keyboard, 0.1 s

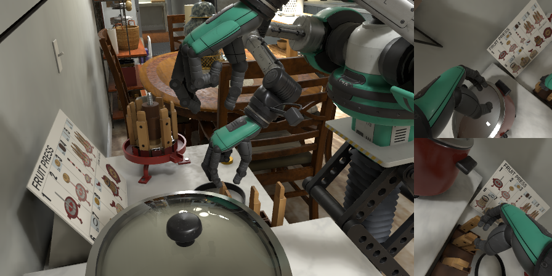R 29 391 641, -7 100 -1, -97 -7 -22, 25, tips 15 27 124, 23 67 125, 6 66 125, -10 40 66, -21 39 60. L 2 163 481, 0 100 1, 100 0 -4, 33, tips 15 -23 124, 23 -71 126, 6 -71 125, -10 -40 66, -22 -39 59. Base. Camera 591, -1 42 91, 100 3 0

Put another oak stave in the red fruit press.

-
